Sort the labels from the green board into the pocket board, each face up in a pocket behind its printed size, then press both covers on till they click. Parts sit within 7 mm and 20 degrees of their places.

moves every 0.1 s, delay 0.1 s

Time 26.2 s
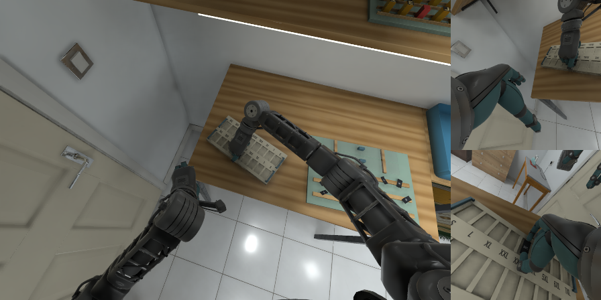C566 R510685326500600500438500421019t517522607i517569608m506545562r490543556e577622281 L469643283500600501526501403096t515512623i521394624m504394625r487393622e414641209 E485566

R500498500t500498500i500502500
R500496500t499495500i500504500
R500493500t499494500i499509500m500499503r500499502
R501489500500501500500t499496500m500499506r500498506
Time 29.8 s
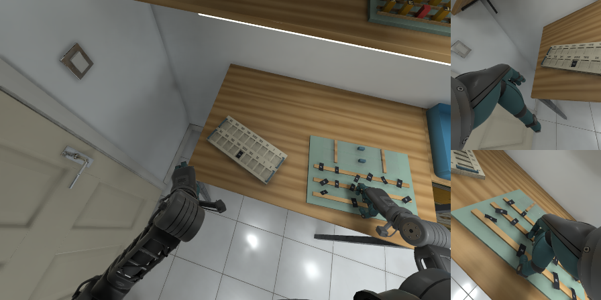C566 R621680273500600500504500600029t516517607i516577607m506544574r490540566e603606165 L469643283500600501526501403096t515512623i521394624m504394625r487393622e414641209 E485566

hold
R500500500
R500501500
R501507500e493509501
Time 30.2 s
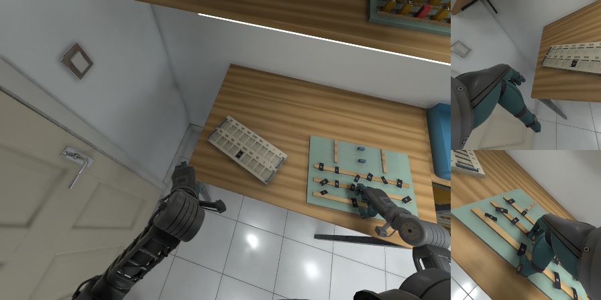C566 R621680273500600500504500600029t516517607i516577607m506544574r490540566e603607165 L469643283500600501526501403096t515512623i521394624m504394625r487393622e414641209 E485566

R501513500500499499500e487516503
R500514500e490513503
R500510500e496507503
R501505500
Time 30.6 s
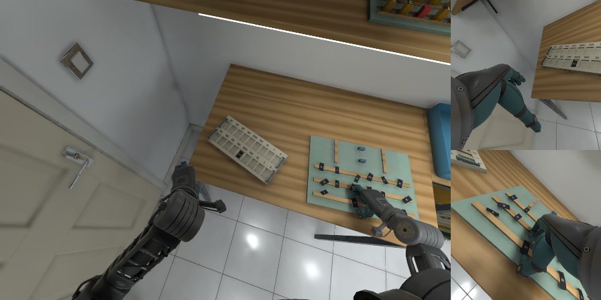C566 R621685273501600500503500600029t516517607i516577607m506544574r490540566e599611166 L469643283500600501526501403096t515512623i521394624m504394625r487393622e415641209 E485566

R500502500
hold
hold
Rt501505500i501495500
hold
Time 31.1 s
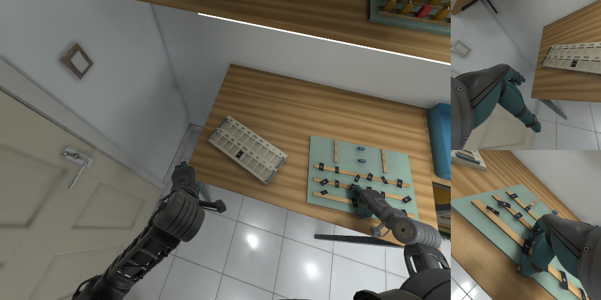C566 R621686273501600500503500600028t516517607i516577607m506544574r490540566e599612167 L469643284500600501526501403096t515512623i521394624m504394625r487393622e414641209 E485566

Ri501495500
Rt500503500i500495500
Ri500495501
Ri500495501
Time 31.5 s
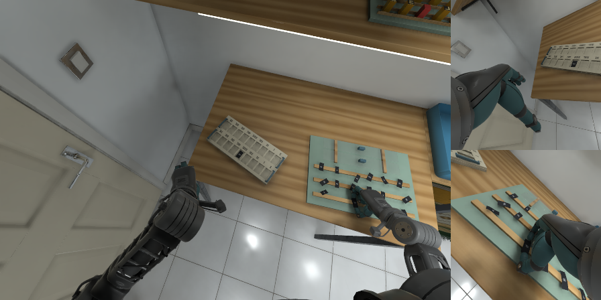C566 R621686273501600500503500600020t517522607i517571607m506544574r490540566e599612167 L469643283500600501526501403096t515512623i521394624m504394625r487393622e414641209 E485566

Rt500498500i500499500
Rt500501499i501497498m500500499r500500499
Rt500503499i501497498m500500497r500500497
Rt500504499i501495499
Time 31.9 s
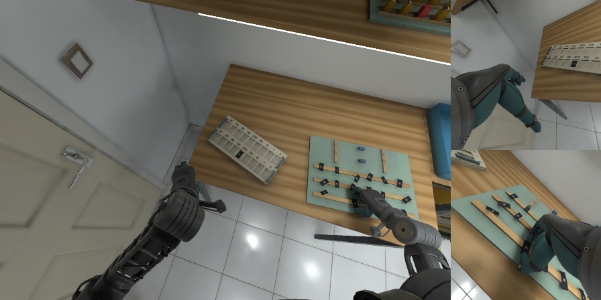C566 R621686273501600500503500600019t517521607i517568607m506544573r490540565e599612167 L469643283500600501526501403096t515512623i521394624m504394625r487393622e414641209 E485566

Rt500504499m500500497r500500497
Ri500494498m500500497r500500497
Rt500504498m500500497
R500500500i501494498m500500497r500500497
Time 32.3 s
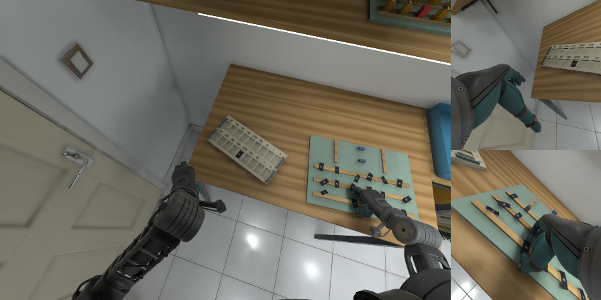C566 R621685273501600500503500600019t517522607i517568608m506544570r490540562e599612167 L469643283500600501526501403096t515512623i521394624m504394625r487393622e414641209 E485566

R500495500
R499488501m500500497r500501497
R495480504500501500500
R487475510500503500500m500500497r500501498
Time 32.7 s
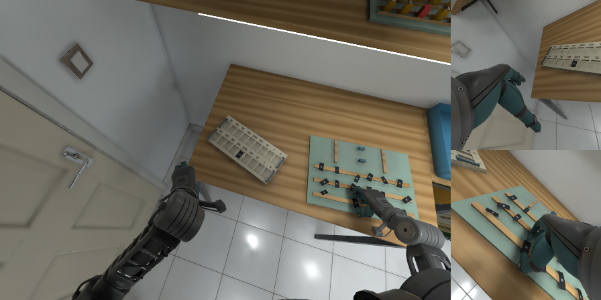C566 R621683273501600500503500600019t517523607i517569608m506544567r490540559e599611166 L469643283500600501526501403096t515512623i521394624m504394625r487393622e414641209 E485566

R472475519500506500500
R458478528500508500500
R449486535500510501500m500501499r500501499e478538524
R446494538500512501500e492532531
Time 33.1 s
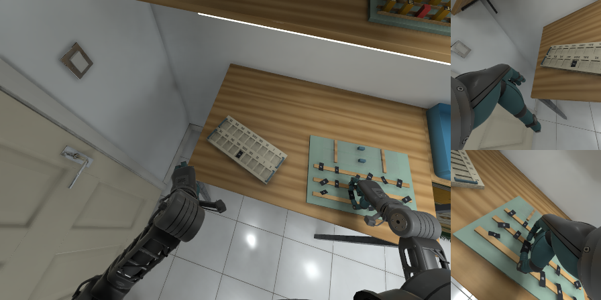C566 R607672283501600500513500599019t517523607i517569608m506544564r490541557e592622172 L469643283500600501526501403096t515512623i521394624m504394625r487393622e414641209 E485566

R444498538500512500500e508525537
R445498538500511499500e507526544
R445499538500512500500e496531551
R444500538500512501500e482533554
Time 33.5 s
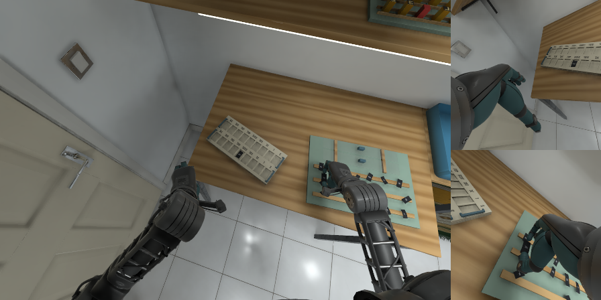C566 R587672297501600499528500596019t517523607i517569608m506545563r490542556e593631185 L469643283500600501526501403096t515512623i521394624m504394625r487393622e414641209 E485566

R444500538500512500500e478529557
R444499538500511500500e475524560
R444499538500511500500e476517562
R444501538500511501500e476511563
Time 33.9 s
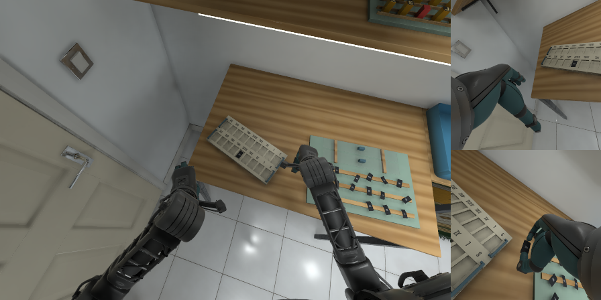C566 R560672316500600499546500589019t517523607i517569608m506545563r490542556e582645216 L469644284499600501526501403096t515512623i521394624m504394625r487393622e414641209 E485566

R447504537500511500500e477505562
R451508533500510500500e478500556
R460513527501508500500e484496545
R471517520501506501500e487495531
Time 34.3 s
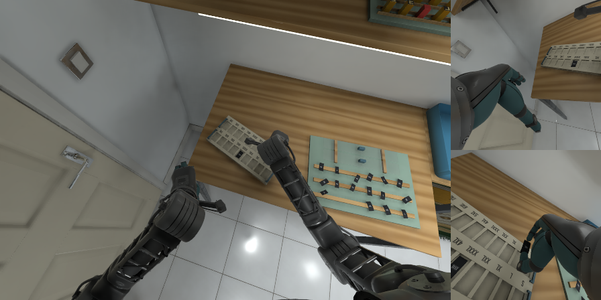C566 R540674330501600499559500581019t517523607i517569608m506545563r490542556e575646236 L469643284499600501526501403096t515512623i521394624m504394625r487393622e414641209 E485566

R484516511500503501500e493497517
R492513504500501501500e499498508
R498508501e502499503
hold
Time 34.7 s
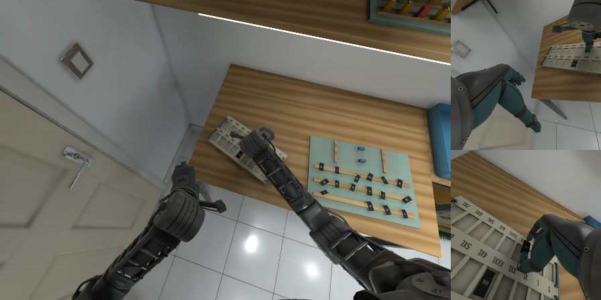C566 R531680336500600500563500577019t517523607i517569608m506545563r490542556e572644245 L469643284500600501526501403096t515512623i521394624m504394625r487393622e414641209 E485566

hold
R500500500500500500500
R500501500
R498505499500502500500
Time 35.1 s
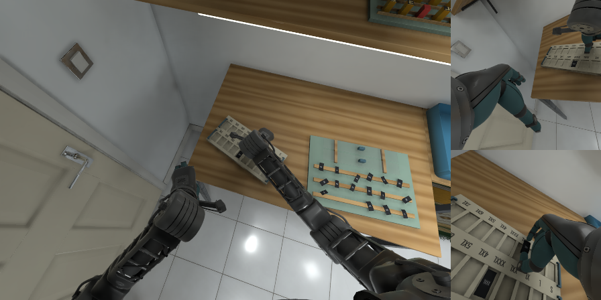C566 R531681336500600500564500577019t517523607i517569608m506545563r490542556e572644245 L469643283500600501526501403096t515512623i521394624m504394625r487393622e414641209 E485566

R497510498499503500500
R497511498
R499509499500501500500
hold
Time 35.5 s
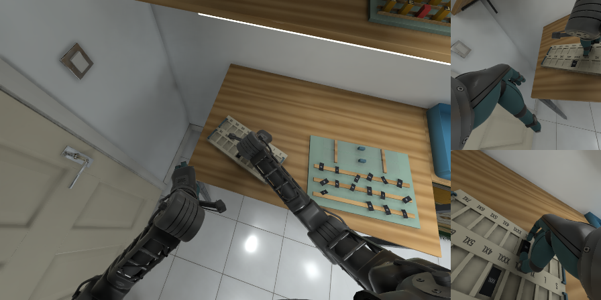C566 R530684335500600499566500575019t517523607i517569608m506545563r490542556e570645245 L469643283500600501526501403096t515512623i521394624m504394625r487393622e414641209 E485566

R500502500
hold
hold
R500499500t500503499i501495498r500501500
R500498500t500501499i500498499
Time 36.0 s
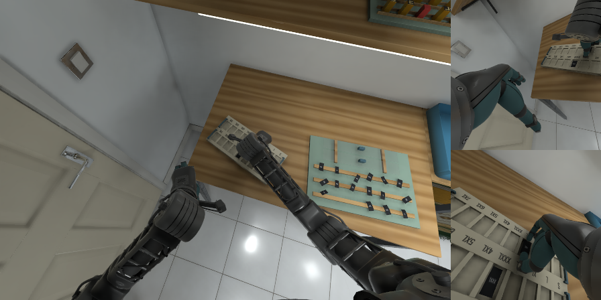C566 R530685335500600499566500575019t517523607i517569608m506545563r490542556e570645244 L469643283500600501526501403096t515512623i521394624m504394625r487393622e414641209 E485566

R500497500t500499500i500501500r500499500
R500497500t499496500i499503500r500499500
R500494500t499494500i499506500
R502489499t499496500i499507500m500499505r500499504
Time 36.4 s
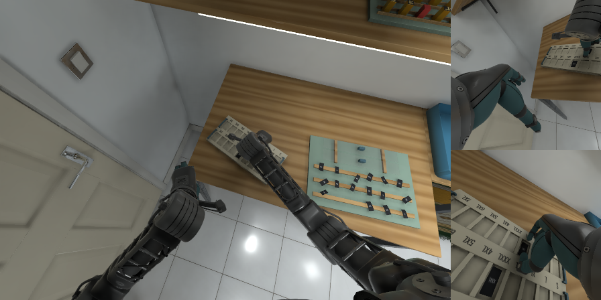C566 R530684335500600499566500575022t517520607i517571608m506545563r490542556e570645244 L469643283500600501526501403096t515512623i521394624m504394625r487393622e414641209 E485566

R507482497m500498507r500499505
R516477493500499500500i500502499m500498508r500500507
R530478486500498500500m500500506r500499506
R544482480500498500500m500501504e539497479
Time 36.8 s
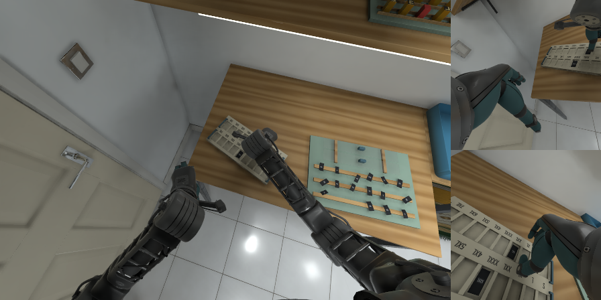C566 R535676333500600500565500576027t516517607i516576608m506543571r490541562e573645244 L469643284500600501526501403096t515512623i521394624m504394625r487393622e414641209 E485566

R554489476500498499500
R557495475500497499500r500500501
R558499473499497500500m500500501
R559500473500497500500
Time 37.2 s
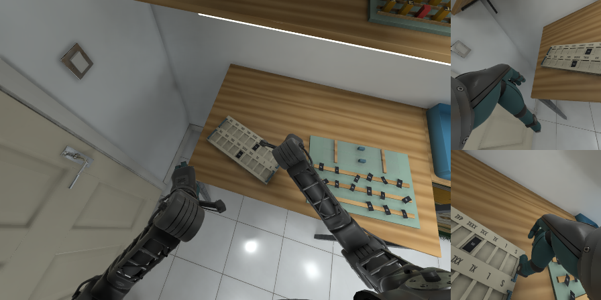C566 R561672321500600500562500579027t516517607i516576607m506544574r490540566e596641227 L469643283500600501526501403096t515512623i521394624m504394625r487393622e414641209 E485566

R559500474500497500500
R558500474500497500500
R558500474500497500500e534467455
R559501474500497500500
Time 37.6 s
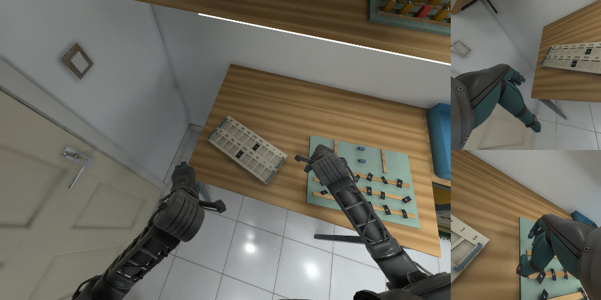C566 R583672311500600500558500581027t516517607i516576607m506544574r490540566e608633212 L469643284500600501526501403096t515512623i521394624m504394625r487393622e414641209 E485566

R559501474500497500500 L500500500
R558501473
R558500473500498499500e504471460
R559500474500497499500e488486462
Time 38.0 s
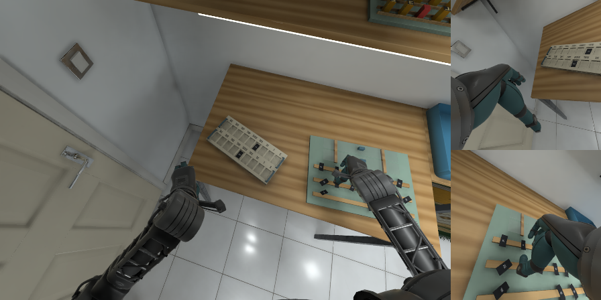C566 R611672298500600500555500584027t516517607i516576607m506544574r490540566e617615188 L469643283500600500526501403096t515512623i521394624m504394625r487393622e414641209 E485566

R560500475500497500500e473502466
R558502474500497500500e469510474
R556505475e473511484
R553509477500498499500e480511492
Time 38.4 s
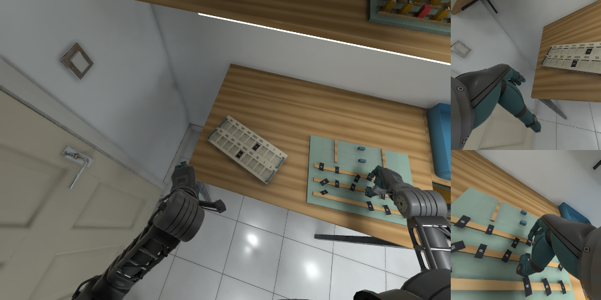C566 R633672288500600500551501586027t516517607i516576607m506544574r490540566e609615178 L469643283500600501526501403096t515512623i521394624m504394625r487393622e414641209 E485566

R542513482500498499500e491505497
R531516486500498499500e495504500
R519515492e494507503
R508513497e492510504
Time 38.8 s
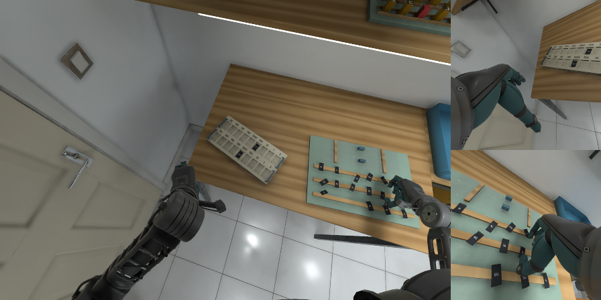C566 R650677280500600500549500587027t516517607i516576607m506544574r490540566e604618176 L469643284500600501526501403096t515512623i521394624m504394625r487393622e414641209 E485566

R502507499e495506503
Re498502501
hold
hold
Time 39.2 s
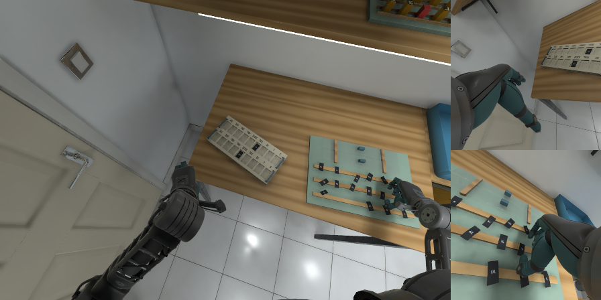C566 R651680280500600500549500587027t516517607i516576607m506544574r490540566e602621177 L469643283500600501526501403096t515512623i521394624m504394625r487393622e414641209 E485566

R504495498
R509491495
R519491490
R525494487e504496498
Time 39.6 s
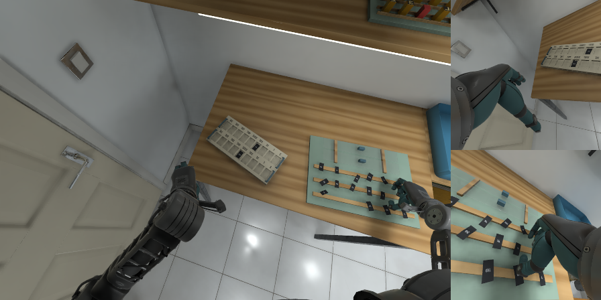C566 R654678278500600500549500587027t516517607i516576607m506544574r490540566e603620177 L469643283500600501526501403096t515512623i521394624m504394625r487393622e414641209 E485566

R527497486e499503502
R524500487e499502502
R518500490
R512500494
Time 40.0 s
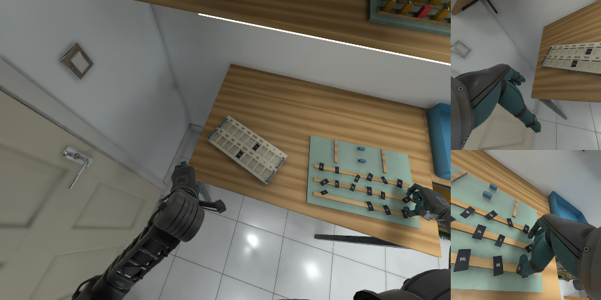C566 R665676272500600500549500587027t516517607i516576607m506544574r490540566e604618177 L469643283500600501526501403096t515512623i521394624m504394625r487393622e414641209 E485566

R505500497
hold
hold
hold
R494500503t500502499i500498499
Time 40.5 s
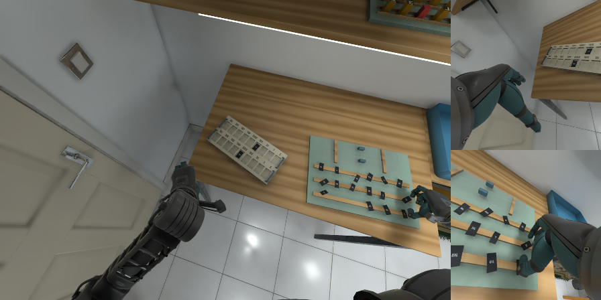C566 R666677271500600500549500587027t516517607i516576607m506544574r490540566e605618177 L469643283500600501526501403096t515512623i521394624m504394625r487393622e414641209 E485566

R487501507t500505499i500496499m500500497r500500498
R479502511t500502499i500499500m500500499r500500501
R473502514t500499500m500500501r500500501
R473503515t500498500m500500502
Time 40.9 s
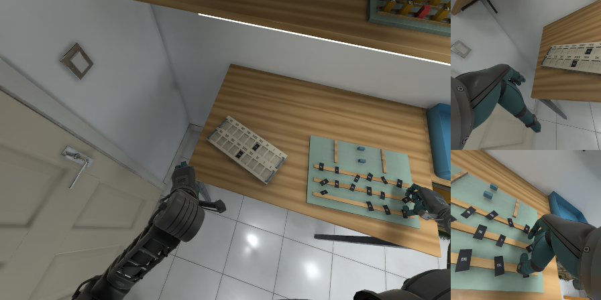C566 R660677275500600500549500587023t516520606i516574607m506544573r490540565e602621177 L469643283500600501526501403096t515512623i521394624m504394625r487393622e414641209 E485566

R477505512
R485506508
R491506505
hold
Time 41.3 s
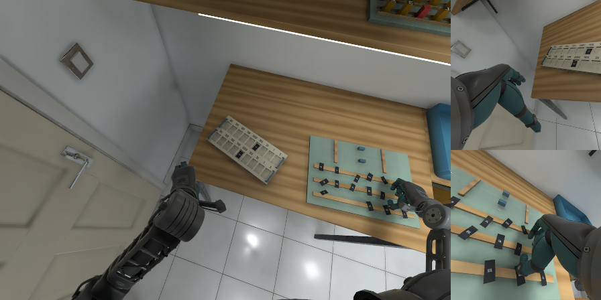C566 R652679279500600500549500587025t516519606i516575607m506544574r490540566e599623178 L469643284500600501526501403096t515512623i521394624m504394625r487393622e414641209 E485566

hold
hold
R500501500500501500500
R500501500500502500500
